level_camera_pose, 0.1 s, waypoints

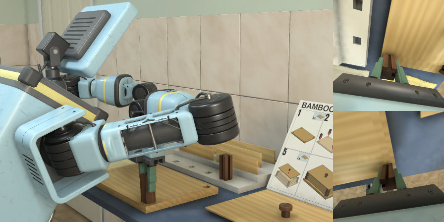R -61 433 1302, 0 100 0, 57 0 -82, 30. L -78 433 1691, 1 100 -1, -82 0 -57, 30. Base. Camera 503, 0 17 99, 100 2 0
R485608575500600500557500418030 L481608673501600499418500443030 B500500500

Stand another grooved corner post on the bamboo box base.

R485608575500600500557500418001 L481609673500600499418500442000
